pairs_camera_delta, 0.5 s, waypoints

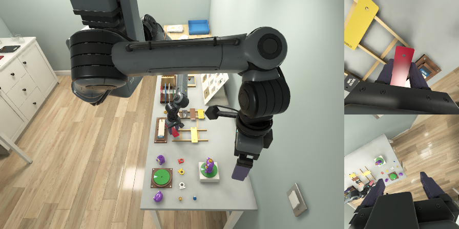R 175 112 505, 5 69 72, -28 70 -66, 94. L 10 112 1341, 5 69 72, -87 38 -30, 41. Base. Camera 1109, -5 -69 -72

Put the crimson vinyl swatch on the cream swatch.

R: position x=+0 y=+0 z=+0 | L: position x=-36 y=-30 z=+31 rotation rx=-2.8 ry=-42.4 rz=-43.9 grip=-4 | base forward=+0 left=+0 turn_left=+0.0
